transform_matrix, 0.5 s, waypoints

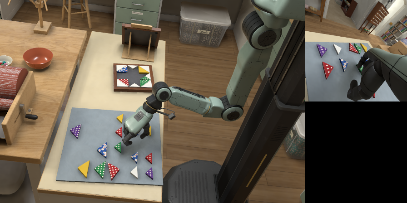R 483 135 55, 0 -2 -100, 77 64 -1, 28, tips 22 23 129, 22 89 131, 8 53 89, -13 49 79. Base. Camera 514 1056 1169, -6 -73 -68, -99 -4 13
matrix: -0.638 0.770 -0.002 0.483 0.770 0.638 -0.016 0.135 -0.011 -0.012 -1.000 0.055; gripper: 0.028; thumb: 0.022 0.023 0.129; index: 0.022 0.089 0.131; middle: 0.008 0.053 0.089; ring: -0.013 0.049 0.079
base: 0.000 0.000 0.000

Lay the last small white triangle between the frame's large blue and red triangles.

matrix: -0.858 0.513 0.003 0.478 0.513 0.858 -0.003 0.254 -0.004 -0.001 -1.000 0.030
